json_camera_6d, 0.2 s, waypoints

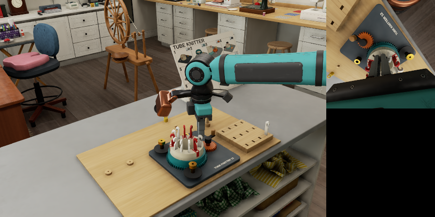R 127 80 1017, 5 89 46, 10 46 -88, 5. Camera 674, -5 -88 -46
{"arm": {"position": [0.127, 0.080, 1.017], "rotation": [0.994, -0.087, 0.066, 0.099, 0.456, -0.885], "gripper": 0.005}}

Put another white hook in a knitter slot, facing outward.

{"arm": {"position": [0.127, 0.080, 1.017], "rotation": [0.994, -0.087, 0.067, 0.100, 0.455, -0.885], "gripper": 0.017}}
